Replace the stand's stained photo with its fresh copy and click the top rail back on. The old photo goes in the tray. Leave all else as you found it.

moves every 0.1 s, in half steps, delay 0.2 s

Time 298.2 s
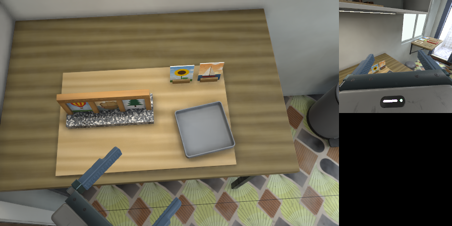C568 R493613272565507576576488436110e456580144

hold
B505500500
B519500500
B535500500
B545500500
B543500500
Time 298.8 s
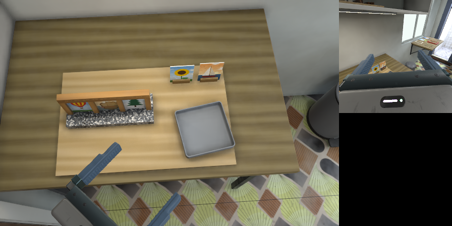C568 R493612279564507576576488436110e455581151

B532500500
B515500500
hold
hold
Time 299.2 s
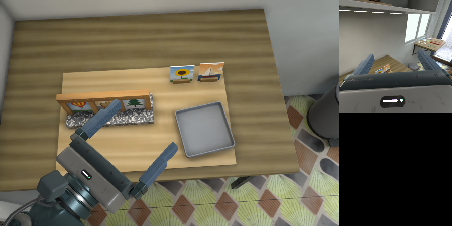C568 R492613294565508576576488436110e455580165

hold
hold
hold
hold
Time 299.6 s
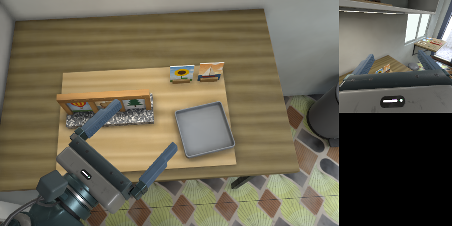C568 R492613292565508576576488436110e455580164

R496508507501502504500
R492518514500506508500
R484534527500510515500
R479548537502514521500
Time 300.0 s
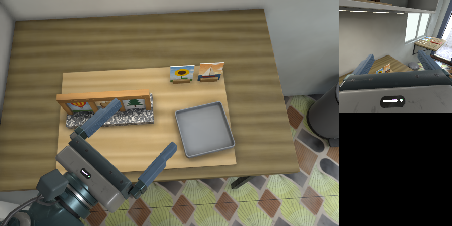C568 R491614294566509575575490435110e455579167

R471564550501518525500
R465572556500522529500
R462578560499524531500
R462580560499524531500
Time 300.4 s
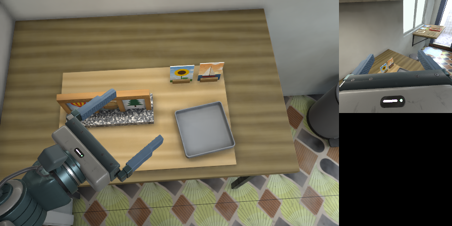C568 R485627303572521566567503426110e458574187

R462580560498526529500
R462582560494526527500
R459584561493528525500
R459584561489530522460
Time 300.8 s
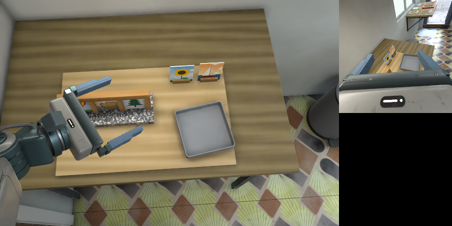C568 R476645316577541549548514413110e463574216

R457584562487530517460
R457584562487528515460
R457584560485528514472
R458580557486528513500
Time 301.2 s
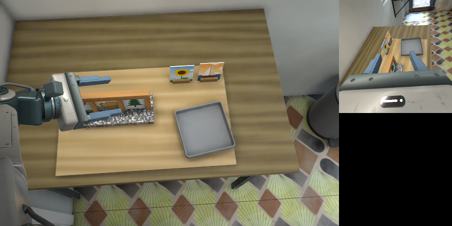C568 R467663329579554527526510404042e463585246

R464572552487524509500
R469558543489520507500
R479540529492514506500
R486526519495508503500
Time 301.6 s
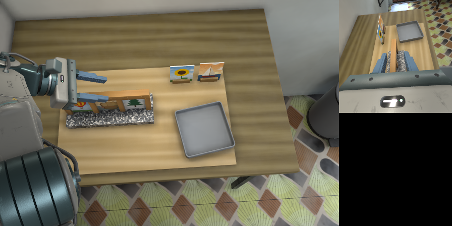C568 R460676338579561510510502401042e458601267

R493512508498504501500
hold
hold
hold
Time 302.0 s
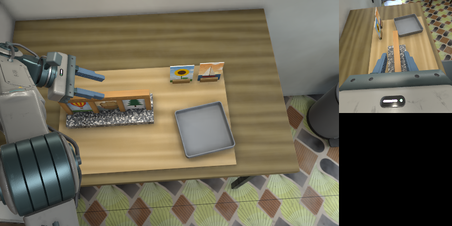C568 R458679340578562505506500400042e457606272

R502512501
R502524499
R503542497e507514512
R501550496e506518516
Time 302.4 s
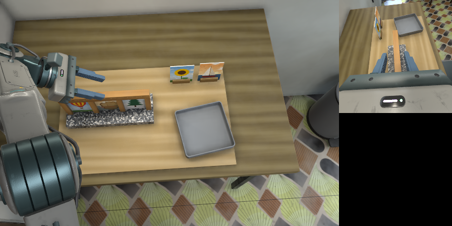C568 R458681340578562505506500400042e457606272

R501546498e502518515
R501532498
R500518500
hold
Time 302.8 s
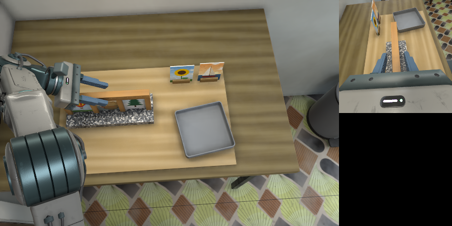C568 R458690340578562505506500400042e457610275

hold
R500498500500498500460
R501498498500498500460
R501500498500500500476
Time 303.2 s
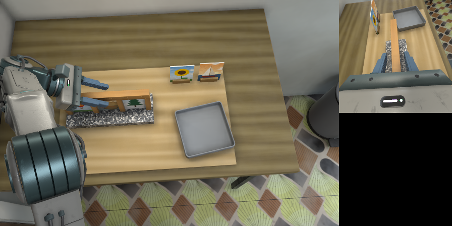C568 R458691340578562505507500400018e457610275

hold
hold
hold
hold
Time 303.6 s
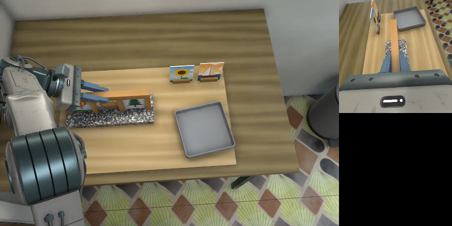C568 R458691340578562505507500400018e457610275

hold
R500486500
R500472500
R500460500
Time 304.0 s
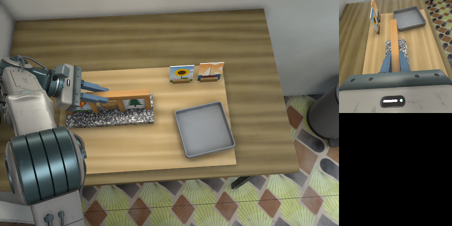C568 R458691340578562505507500400018e457610275

R500466500
R500474500
R500480500
R500488500
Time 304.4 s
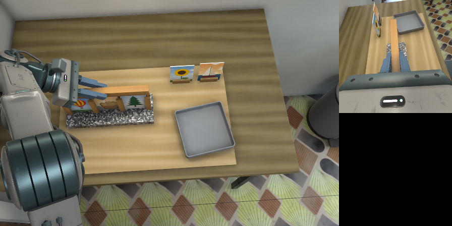C568 R458684340578562505507500400018e457607273

hold
hold
R501500488
R503498476
R503498455
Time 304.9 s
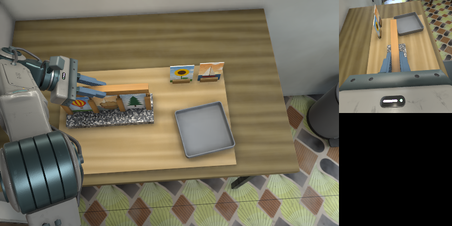C568 R458682340578562505507500400018e457606272

R504500437
R505512418e513464464
R505528412e513470469
R503556426
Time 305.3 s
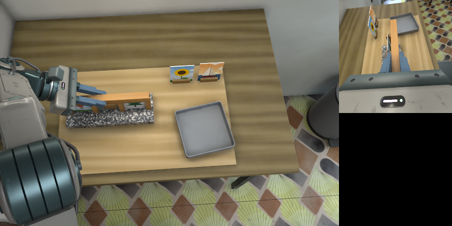C568 R459683329578562506507500400018e459599266

R503580447
R502596471
R501596490
R498586499
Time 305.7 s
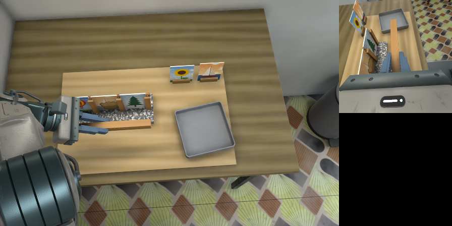C568 R460695315579562505506500400018e459600267

R500570500
R500550500
R500538500
R500528500e502520515
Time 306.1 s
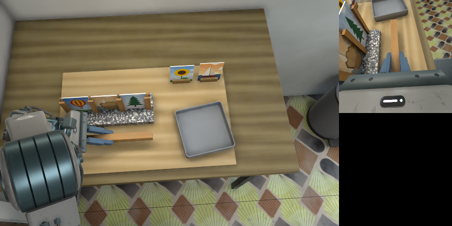C568 R460712315579562505506500400018e456609275

R500522500500500500524
R500512500
hold
R500500500
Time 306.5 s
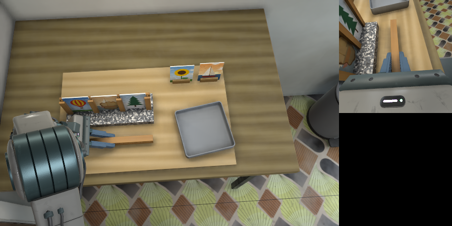C568 R460718315579562505506500400042e456613277

hold
hold
R500488500
R500474500
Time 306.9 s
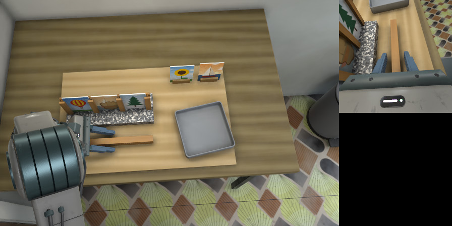C568 R460718315579562505506500400042e456613277

R500452500
R500432500
R500410500
R500398500e517444449
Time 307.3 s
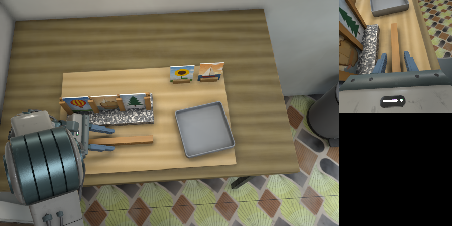C568 R460709315579562505506500400042e457607273

R500394513
R501400532
R496424562
R496452584
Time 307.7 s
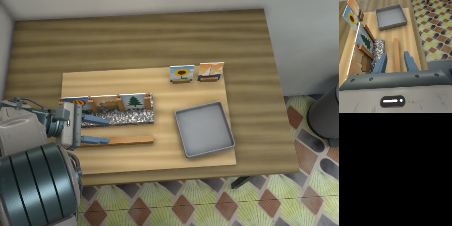C568 R460690317578562505507500400042e460597263

R496480591
R497498580
R496504557
R499504537
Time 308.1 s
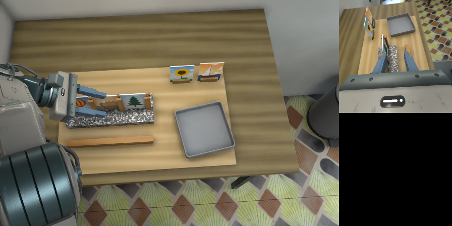C568 R459681333578562505506500400042e458603269

R501502517
R500502506
hold
hold
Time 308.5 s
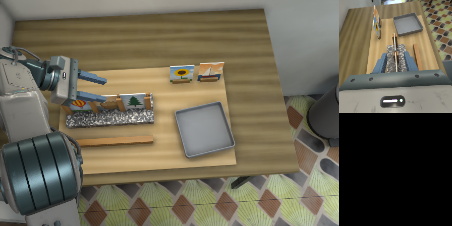C568 R459682340578562505506500400042e457606272

R498510499
R498522499
R498538499e504518516
R500544500
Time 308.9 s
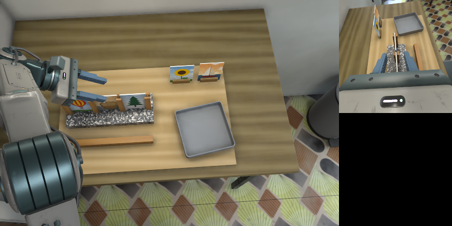C568 R458684340578562505507500400042e457607273

R502542501
R500530500
R500516500
R500506500
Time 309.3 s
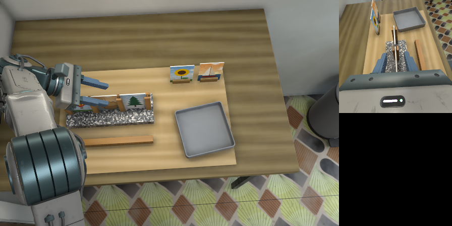C568 R458692340579562505506500400042e457611276

hold
R500500500500500500460
R500500500500500500460
R500500500500500500470
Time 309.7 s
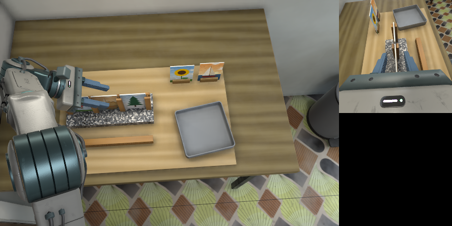C568 R458693340578562505506500400042e457611276

hold
hold
hold
R500486500500500500506
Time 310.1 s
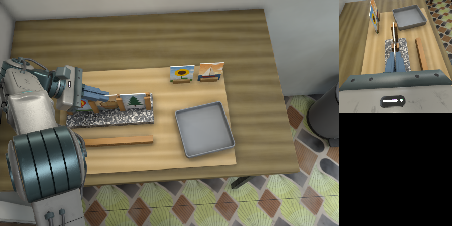C568 R458693340578562505506500400003e457611276

R500472500
R500450500
R500436500
R500424500
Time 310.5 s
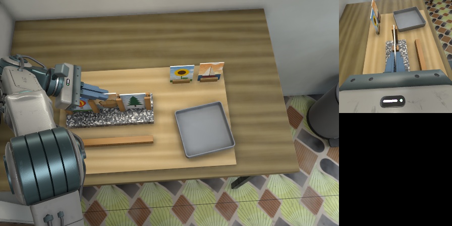C568 R458688340578562505507500400003e457609274

R501420498
R502420499
R509422497502500501500e512472472
R533438493510502503500e527464464
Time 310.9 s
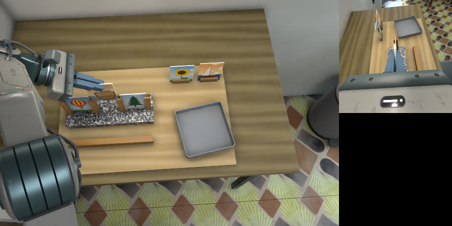C568 R458670340578562505507500400003e457602269

R563456485515504505500
R587476480522504504500
R601492476526504505500
R608502473529504507500
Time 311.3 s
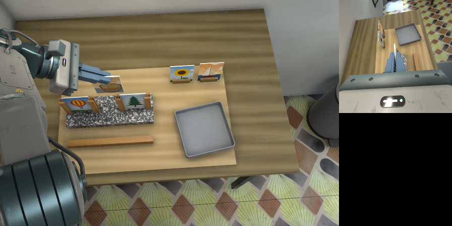C568 R469662337577563510505510401003e464594259

R608504473529504508500
R608510473529504508500
R605520475529504507500
R603534476531504507500
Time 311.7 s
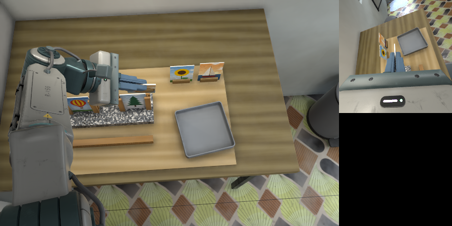C568 R492663333574564521501531405003e472585246

R597542476531504507500e530488469
R592552477531504509500
R589562480529504508500
R582570483529504507500
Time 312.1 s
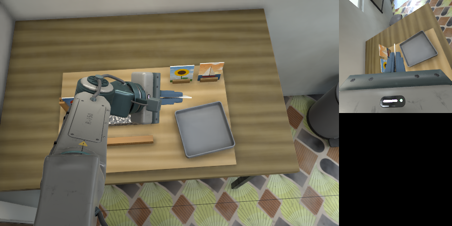C568 R515673328571562534494553415003e477582239

R573572484529504507500
R563568485525502507500
R551558488521502506500
R536542492516502503500
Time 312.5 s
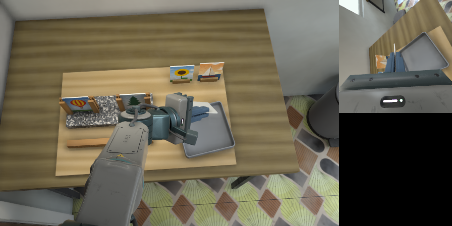C568 R530687325569558543489567427003e484585242

R523526494510502501500
R511512497
hold
hold
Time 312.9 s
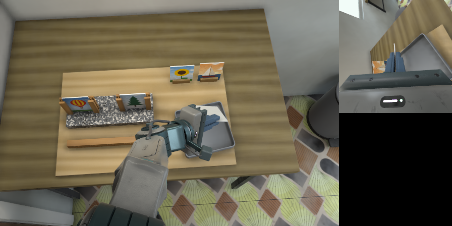C568 R534692324569556546488572431003e489588246

hold
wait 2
R500506500
R499516502
R499528502
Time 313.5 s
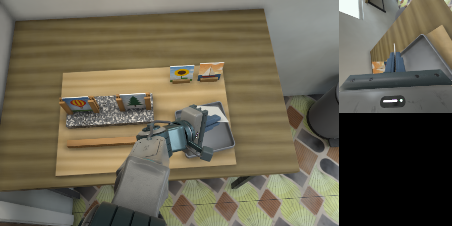C568 R534693324569556546488572431003e489588246

R498536501
R498538499
R498538499
R498530501
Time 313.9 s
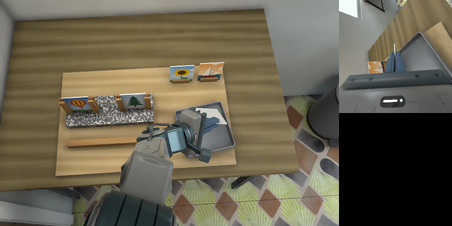C568 R534699324569556546488572431003e491592251

R498522501500500500540
R500512500500500500540
R500504500500500500540
R500500500500500500540
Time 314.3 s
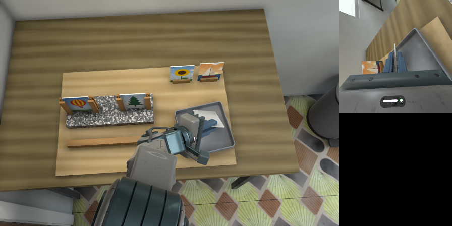C568 R534704324569556546488572431049e493595254

R500498500500500500540
R500500500500500500527
hold
hold
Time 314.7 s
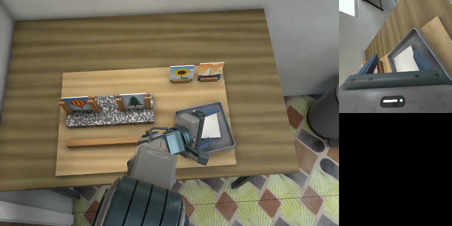C568 R533704324569556546488572431105e493595254

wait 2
R490498499
R478494498
R461490499
R450488500
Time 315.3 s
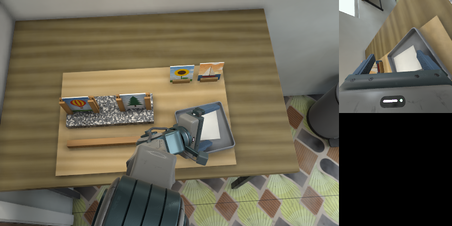C568 R531704324569556546488572431105e492594254

R450482506494498500500
R462470516488498499500
R487462531479498494500
R507462546469496493500e493500502
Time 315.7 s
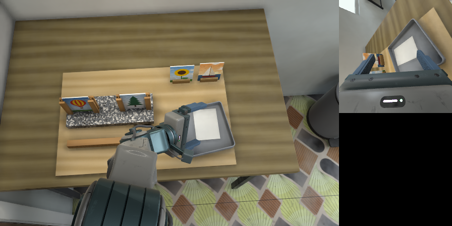C568 R522700325569557544489569428105e486591253

R522468561465494492500
R526476566465496492460
R525482570465496490460
R525486572465494490460
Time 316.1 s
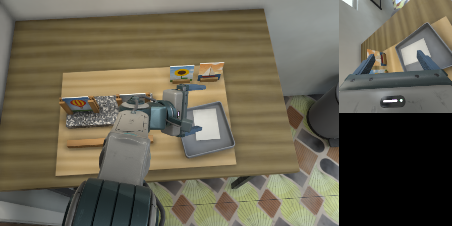C568 R525693336571562533495551414090e486594256

R527488572463494491477
R526488574463494491500
R524490574465494492500
R525490572467494490500e512574560
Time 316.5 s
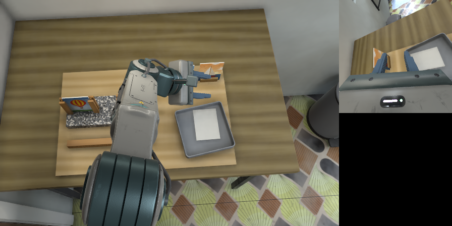C568 R530690352574564519501528404042e488604267

R523490565469494491500
R520490558473494492500
R515490542481496494500
R511494526488498497500
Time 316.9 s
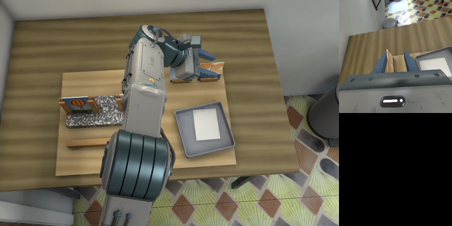C568 R534689365577563508506506400042e489619279

R505498512
hold
R500498500501500498500
hold
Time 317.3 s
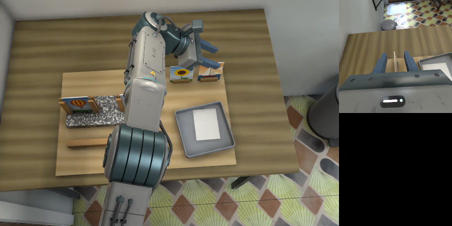C568 R535688369578562505507500400042e488625282

hold
R500508500
R502520501
R502538501
